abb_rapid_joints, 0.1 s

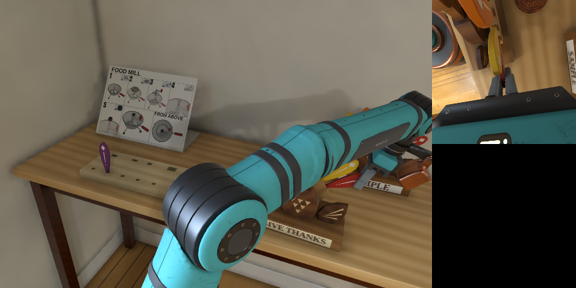R joints 28 20 70 14 99 59, 759 -316 150, -2 29 -96, 100 6 0, 7. Camera -8 -260 606, 79 39 -48, 46 -89 4
MoveAbsJ [28.5,20.1,69.9,14.5,98.7,59.1], vmax, fine, tool0;
g_MoveTo 7.2;

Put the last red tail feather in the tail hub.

MoveAbsJ [28.3,19.9,70.3,14.5,98.4,59.3], vmax, fine, tool0;
g_MoveTo 0.2;
